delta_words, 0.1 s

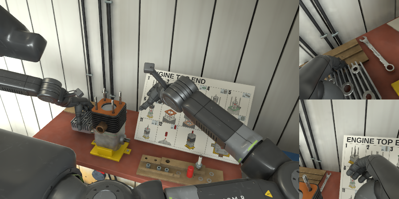R 11 397 645, -56 76 34, 37 -13 92, 60, tips 15 9 124, 21 84 125, 4 85 126, -13 84 122, -28 87 109. L -238 581 766, 25 97 -7, -29 0 -96, 96, tips 15 10 124, 21 -105 124, 4 -104 125, -13 -104 122, -28 -104 103. Base. Camera 633, 3 52 85, 100 -5 0

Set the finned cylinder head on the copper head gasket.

R right 0 tipaway 0 open 1t500500500i500500500m500500500r500500500l500500500 L right 1 up 11 away 1 tipaway 0 close 12t498452501i499522504m501518501r501510502l501504503 B500500500
